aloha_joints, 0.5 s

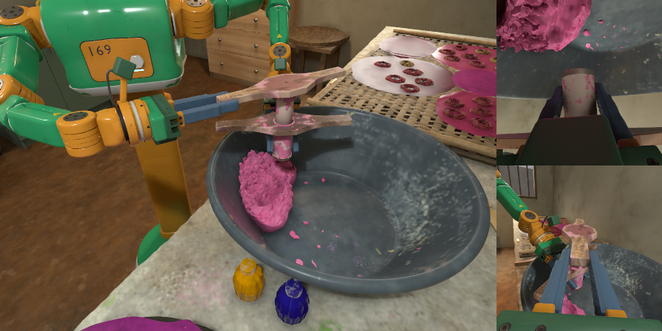R joints 70 0 -70 56 -33 56 -84, 357 202 301, -29 96 -4, 96 29 1, 25. L joints 69 122 -106 132 -22 0 -84, 331 318 166, 82 -20 -54, 23 97 -1, 43. Torso joints 738. Camera 825 144 537, -76 15 -63, 21 98 -2
[1.202, 2.134, -1.858, 2.312, -0.379, 0.004, -1.466, 0.53, 1.225, 0.004, -1.227, 0.970, -0.574, 0.984, -1.471, 0.31, 0.738]

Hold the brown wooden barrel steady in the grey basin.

[1.203, 2.135, -1.858, 2.314, -0.379, 0.004, -1.467, 0.41, 1.139, -0.043, -1.222, 0.842, -0.584, 1.047, -1.600, 0.00, 0.738]
